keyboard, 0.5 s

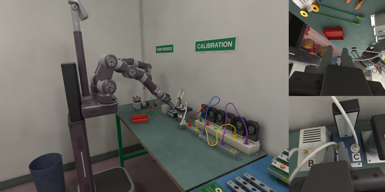R 213 442 1350, 64 69 34, 47 0 -89, 12. L -1 311 1525, -13 77 -63, 98 -1 -22, 23. Base. Camera 533, -1 25 97, 100 5 0

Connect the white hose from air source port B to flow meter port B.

R> d2 f13 s4 i1 j1 x11
